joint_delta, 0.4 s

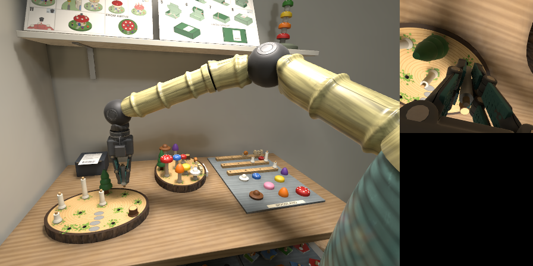R joints 114 -2 55 72 -53 -68 67, 816 190 106, 0 0 -100, -16 -99 0, 12. Torso joints 598. Base. Camera 99 239 480, 86 -42 -29, -42 -90 4

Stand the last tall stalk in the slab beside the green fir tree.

R487498493502493518506488 B500500500
